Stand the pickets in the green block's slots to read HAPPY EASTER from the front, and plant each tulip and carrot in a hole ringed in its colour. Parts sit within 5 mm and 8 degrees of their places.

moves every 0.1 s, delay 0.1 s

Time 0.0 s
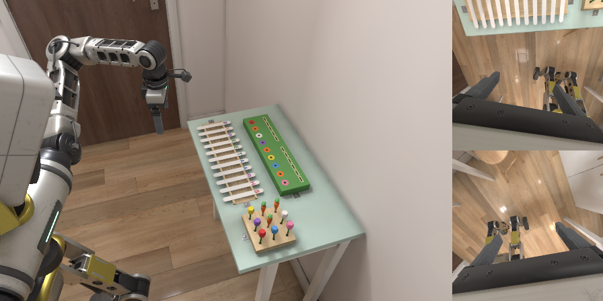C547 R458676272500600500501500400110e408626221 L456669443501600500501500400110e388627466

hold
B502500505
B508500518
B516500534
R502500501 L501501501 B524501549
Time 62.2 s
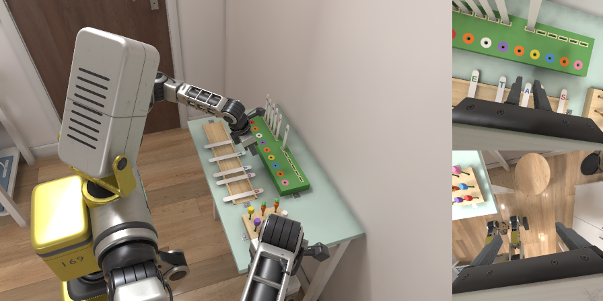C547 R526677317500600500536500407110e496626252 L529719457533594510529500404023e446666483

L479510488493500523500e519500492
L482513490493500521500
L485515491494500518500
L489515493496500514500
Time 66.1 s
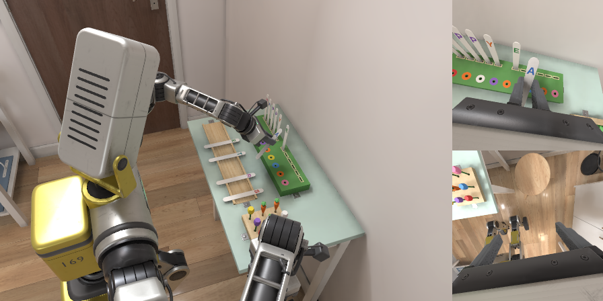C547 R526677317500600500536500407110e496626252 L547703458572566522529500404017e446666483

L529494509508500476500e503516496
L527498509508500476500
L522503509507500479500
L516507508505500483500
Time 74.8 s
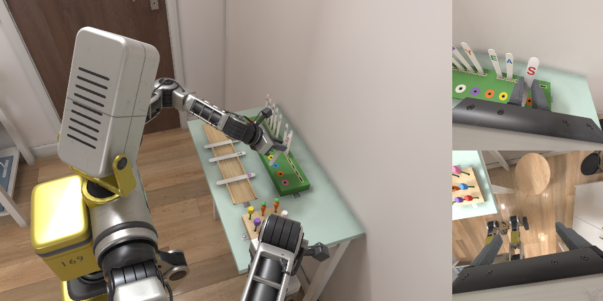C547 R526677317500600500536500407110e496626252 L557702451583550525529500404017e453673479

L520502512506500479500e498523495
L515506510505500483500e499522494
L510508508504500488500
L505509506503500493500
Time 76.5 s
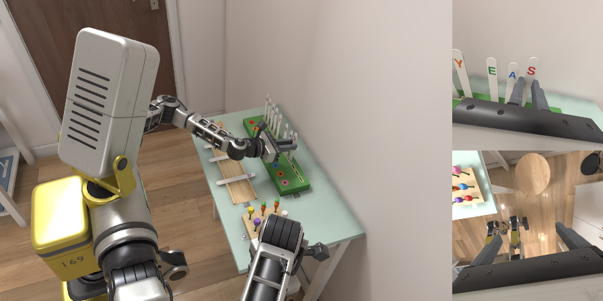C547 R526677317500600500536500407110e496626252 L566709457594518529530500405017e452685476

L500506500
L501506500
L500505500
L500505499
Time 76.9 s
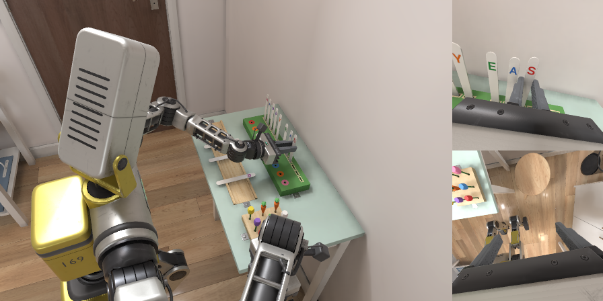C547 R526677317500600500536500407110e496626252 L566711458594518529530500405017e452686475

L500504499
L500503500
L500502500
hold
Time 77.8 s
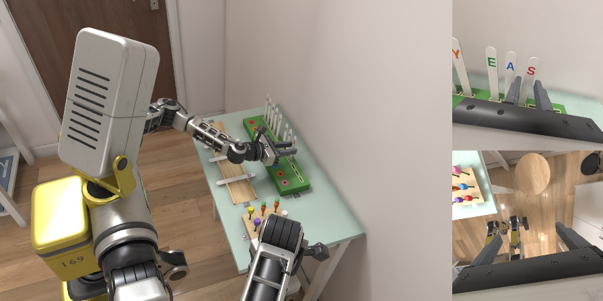C547 R526677317500600500536500407110e496626252 L566713457594518529530500404027e452688475

L495500500499500502500
L483500497498500506500e491489509
L474500497497500511500e487482513
L470502499495500517500e486477514
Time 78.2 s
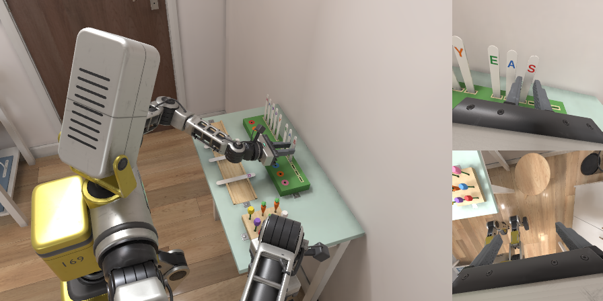C547 R526677317500600500536500407110e496626252 L562713457593522529530499404023e450686476

L470504501493500522500e487474514
L471505503493500524500e491473511
L472505505493500524500
L472505507492500524500
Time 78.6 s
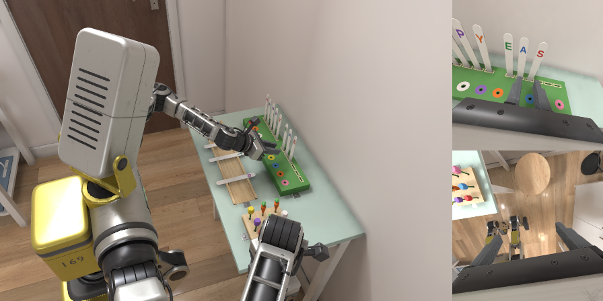C547 R526677317500600500536500407110e496626252 L549714457582551525530500404023e445675482

L472506508492500524500
L473505508493500524500
L473505508493500524500
L473506508492500524500
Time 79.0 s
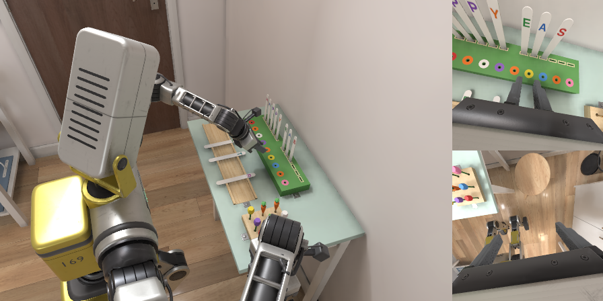C547 R526677317500600500536500407110e496626252 L536717461554582517529500404023e442666485

L472507509492500524500
L472508509492500524500
L473509508493500524500e511495497
L474511508493500524500e513497496
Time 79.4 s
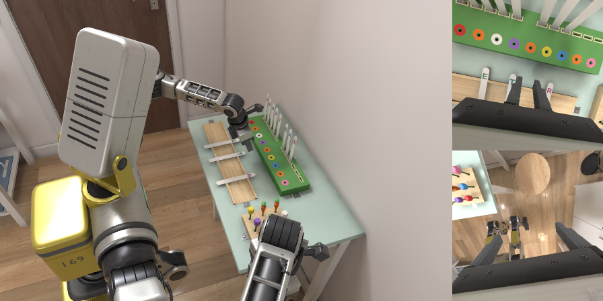C547 R526676317500600500536500407110e496626252 L523720465521598506529500404023e444663484

L476513508493500522500e512501496
L480515507494500518500e511503496
L485514505496500514500
L490512503498500509500
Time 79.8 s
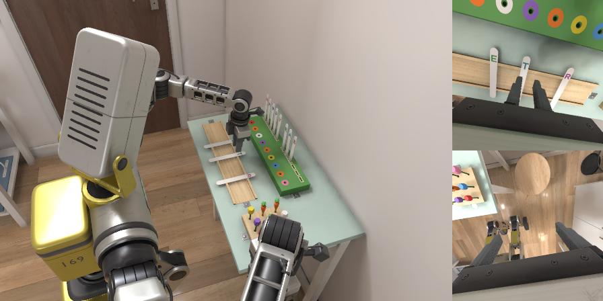C547 R526677317500600500536500407110e496626252 L514726468491600497529500404023e448664482

L495509502499500505500
hold
L500501500500500501500
hold
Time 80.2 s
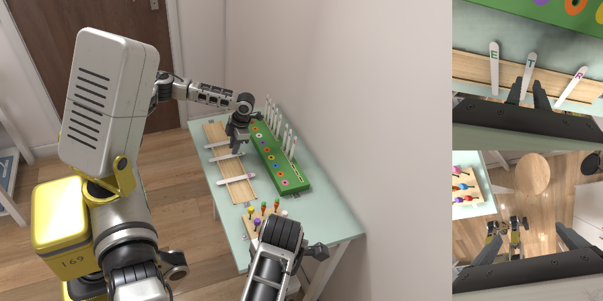C547 R526677317500600500536500407110e496626252 L512729469484599495529500404023e450665482

hold
L499508501500500500505
L499515501
L499518500
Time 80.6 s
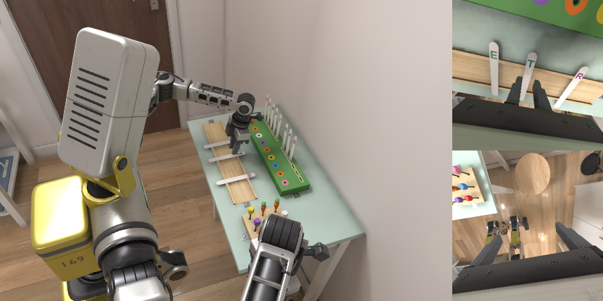C547 R526677317500600500536500407110e496626252 L511731469483598495529500404028e450666481

L500516500
L500510500
hold
L500501500
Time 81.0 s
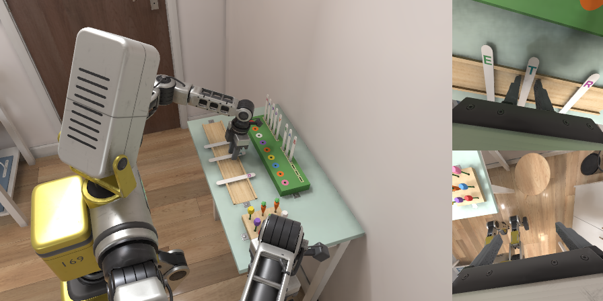C547 R526677317500600500536500407110e496626252 L511737469483598495529500404028e450668481

hold
hold
hold
L500500500500500500472
hold
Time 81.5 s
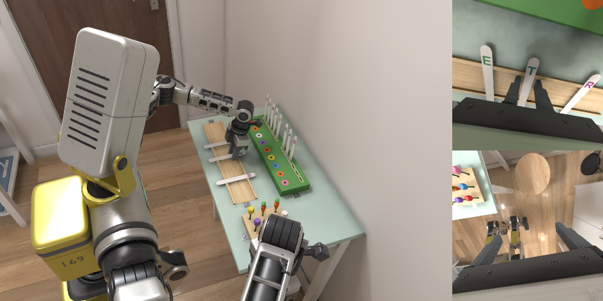C547 R526677317500600500536500407110e496626252 L511737469483598495529500404017e450669481

hold
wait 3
L503490499501500497500
L506479497502500494500
L513470493504500488500
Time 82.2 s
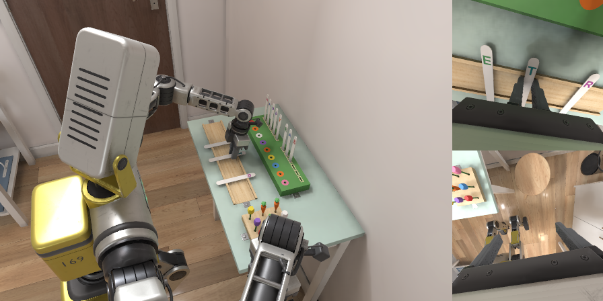C547 R526677317500600500536500407110e496626252 L512735469485599496529500404017e450668481

L520466489506500481500
L526465486507500477500
L530468483507500476500e493490503
L534472480507500476500e501493500
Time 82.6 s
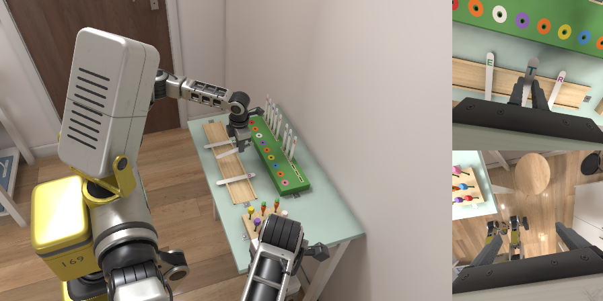C547 R526677317500600500536500407110e496626252 L520721464511599504529501404017e445663484

L537475479507500476500e507495498
L539478479507500475500
L539480480508500475500
L539484483508500476500
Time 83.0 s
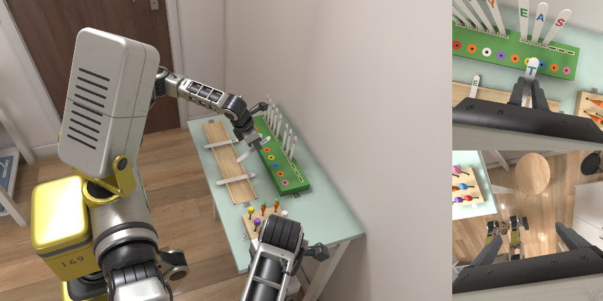C547 R526677317500600500536500407110e496626252 L538708454551585516529500404017e449662482

L538486486508500476500
L536489490508500475500
L534491494508500475500
L532494498508500475500
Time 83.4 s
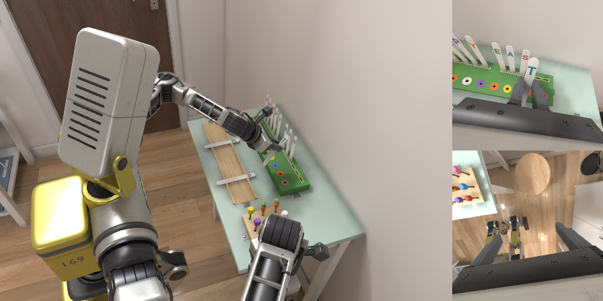C547 R526676317500600500536500407110e496626252 L553703449575562524530501405017e454666480

L529498500507500476500
L523503503507500479500e506523491
L517506505506500483500
L511509505504500488500
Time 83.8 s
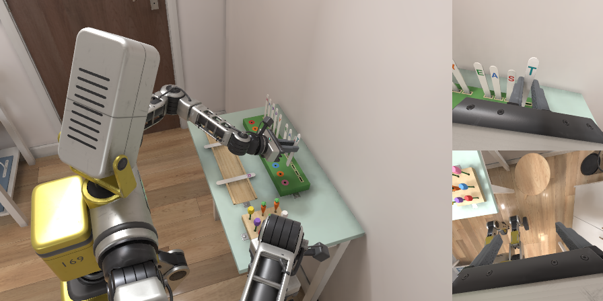C547 R526676317500600500536500407110e496626252 L565702448591530529530500405017e458676476

L505509505502500493500
L502505503501500497500
L500502502
hold
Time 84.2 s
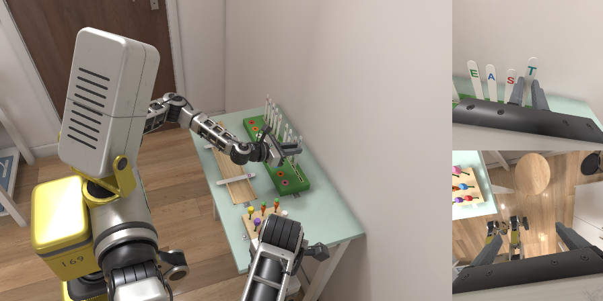C547 R526677317500600500536500407110e496626252 L568705450594517529530500404017e458681474

hold
hold
L500502501
L500503501
L499505501
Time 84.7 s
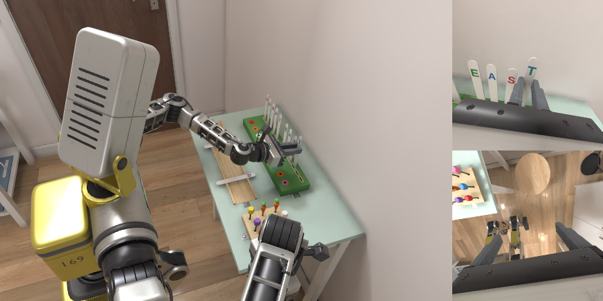C547 R526677317500600500536500407110e496626252 L568706450594517529530500405017e458682474

L499505500
L500505500
L500508500
L500510501
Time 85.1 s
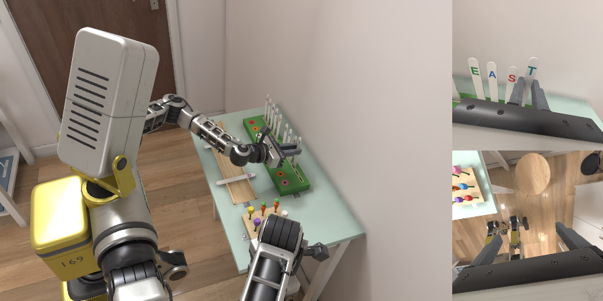C547 R525676317500600500536500407110e496626252 L568706450594516529530500405017e458683473

L500513501500500502500
L501501500500500501500
L500501500
hold
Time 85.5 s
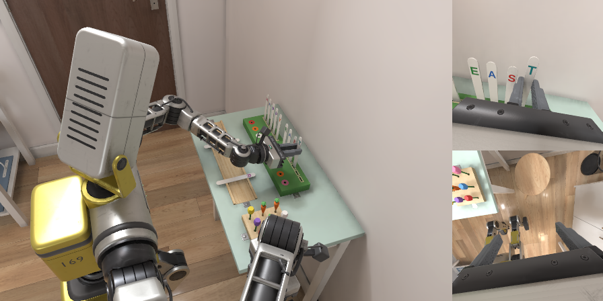C547 R526677317500600500536500407110e496626252 L568707450594516529530500405017e458683473

L499501500500500501500
hold
hold
hold
L500501500500500501500
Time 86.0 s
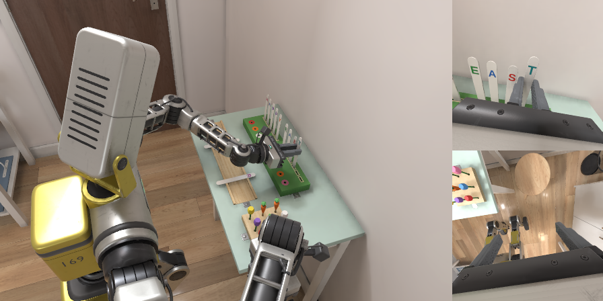C547 R526676317500600500536500407110e496626252 L568707450594517529530501405017e458683473

L500503500
L500505500
L500505500
L500504500
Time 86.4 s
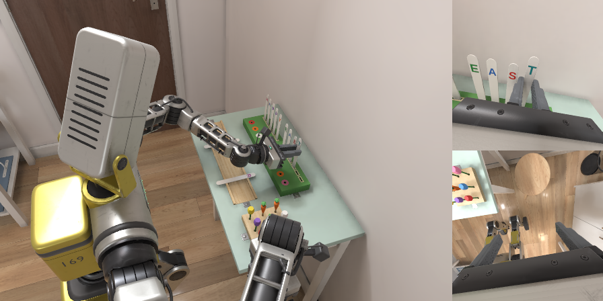C547 R526676317500600500536500407110e496626252 L568708450594518529530501405017e458684473

L500505500
L500505500
L500504500
L500504500
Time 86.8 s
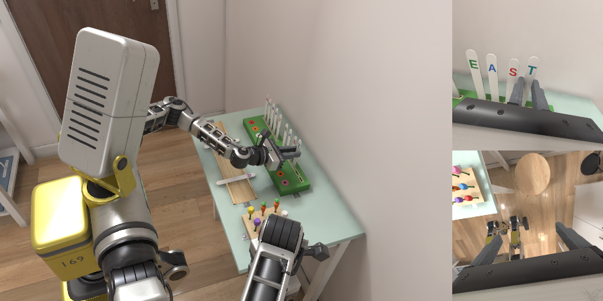C547 R526677317500600500536500407110e496626252 L568710450594518529530501405017e458684473

L500504500
L500504500
L500504500
L500503500
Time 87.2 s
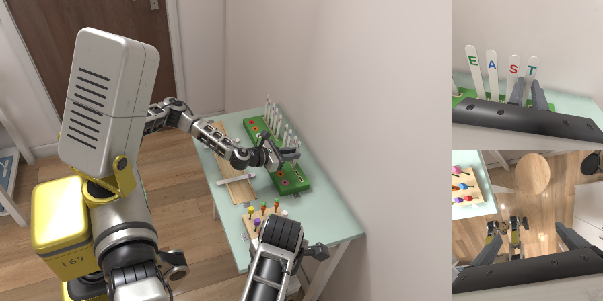C547 R526677317500600500536500407110e496626252 L568712450594518529530501405017e458685472

hold
hold
L500500500500500500510
L500500500500500500506
hold
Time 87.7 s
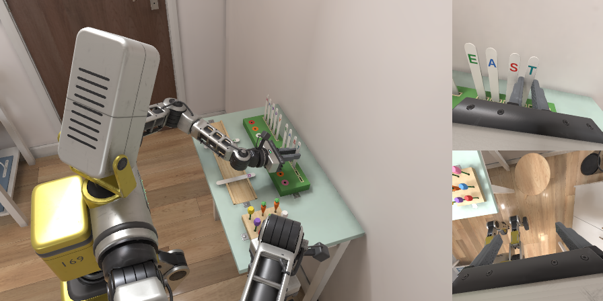C547 R526677317500600500536500407110e496626252 L568713450594518529530501405027e458686472

hold
L498500499
L487500498499500504500
L476500499497500509500e487486513
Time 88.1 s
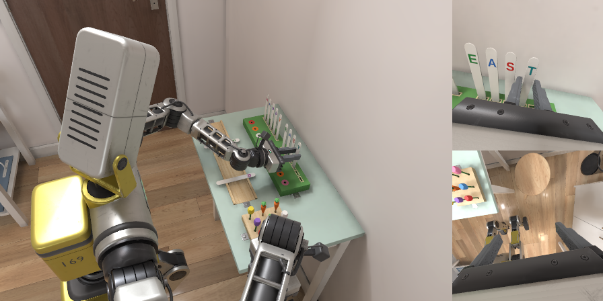C547 R526677317500600500536500407110e496626252 L567713450594519529530501405023e456685473

L470501504495500515500e484477517
L467503509494500521500
L467505513493500523500
L468505517492500524500
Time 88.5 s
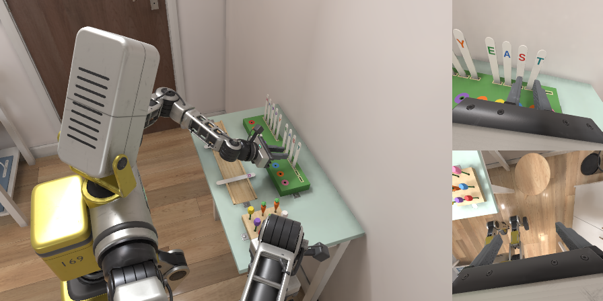C547 R526677317500600500536500407110e496626252 L554713452586544527529501404023e448675481

L468505519492500524500
L468505521492500524500
L468506523492499524500
L468506524493499524500
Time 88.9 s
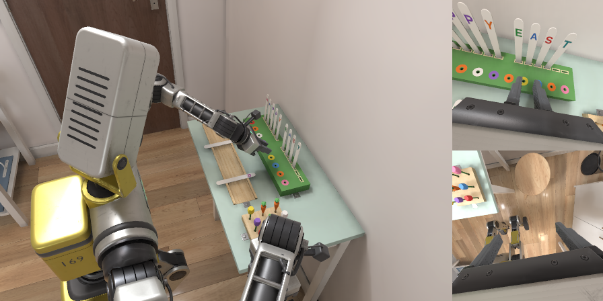C547 R526677317500600500536500407110e496626252 L541715460568571521529501404023e442667484

L468506524492500524500
L468506524492500524500
L467507525492500525500e499490501
L468508525492500524500
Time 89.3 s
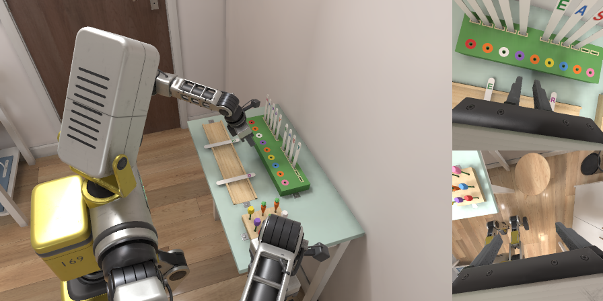C547 R526677317500600500536500407110e496626252 L527718471538592512530500404023e437662486

L469510524493500523500
L470513523493500523500
L474515520494500520500
L480515516495500516500
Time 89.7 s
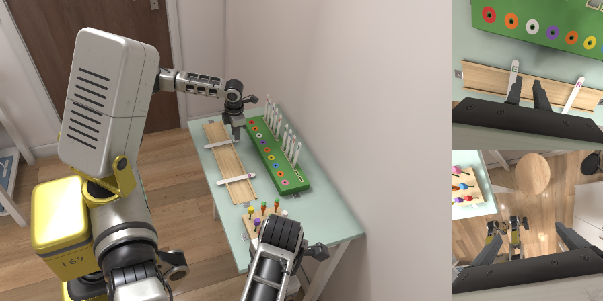C547 R526676317500600500536500407110e496626252 L513723482503600501529500404023e440661485

L486513510497500512500
L492510506498500507500
L496506503499500503500
hold
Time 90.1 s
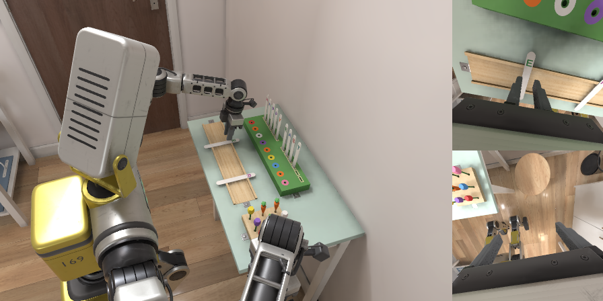C547 R526677317500600500536500407110e496626252 L506729487484599494529499404023e444663484

hold
hold
L501508500501500500505
L500515501
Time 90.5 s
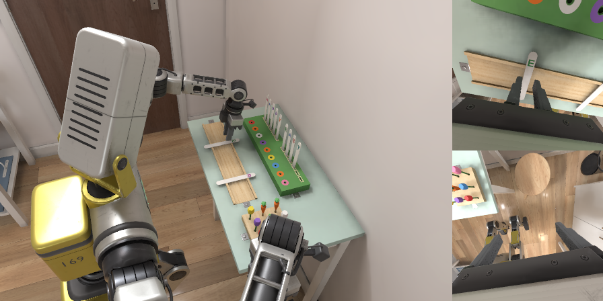C547 R526676317500600500536500407110e496626252 L506730487484599495529500404028e444663484

L500518500
L500515500
L500510500
hold
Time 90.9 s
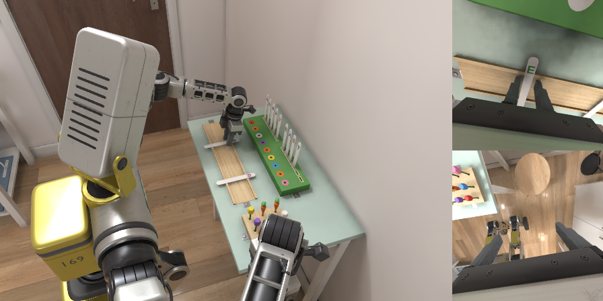C547 R526677317500600500536500407110e496626252 L506736487483599495529500404028e445666483

L500501500
hold
hold
L500500500500500500472
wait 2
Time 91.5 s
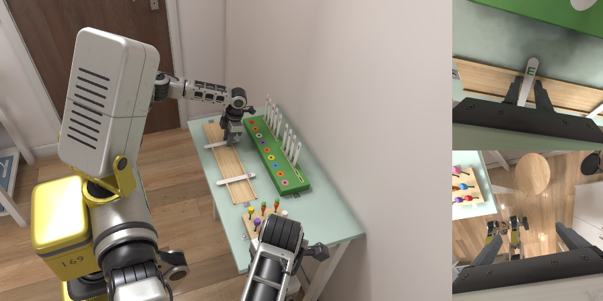C547 R526677317500600500536500407110e496626252 L506737487484599495529500404017e445666483

hold
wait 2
L502491498500500498500
L506480494501500494500
L515470486504500487500e488486505
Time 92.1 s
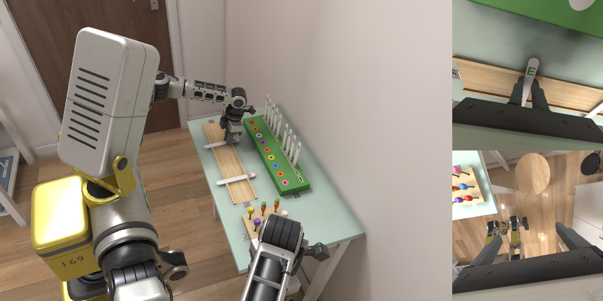C547 R526677317500600500536500407110e496626252 L507735487485599495529500404017e445666484

L524465478506500481500e487485505
L531466471507500478500e488487504
Re500503500 L535469466507500476500e495493502
L539471461507500476500
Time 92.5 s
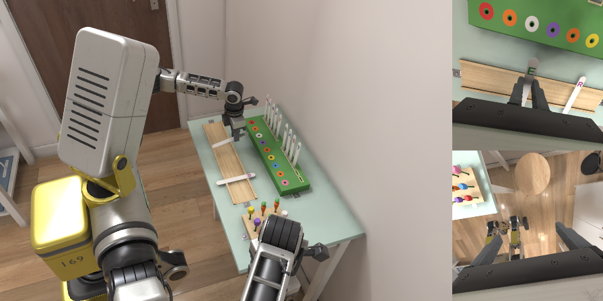C547 R526677317500600500536500407110e496627252 L518720476515599505529501404017e439659486

L542474458507500475500
L545477457507500475500
L546480458507500475500
L545484463507500475500
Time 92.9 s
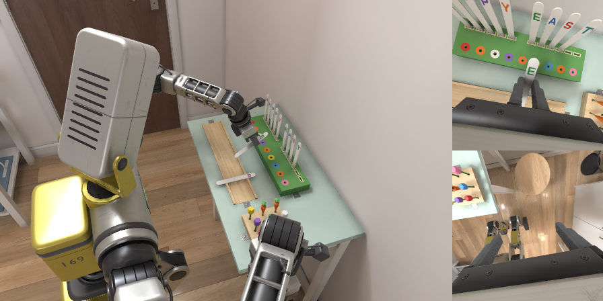C547 R526676317500600500536500407110e496626252 L534709460546587515530500404017e444659484

L543486469507500475500e528509487
L541488476508500475500e525512487
L538491482508500475500e523516486
L534495489507500476500
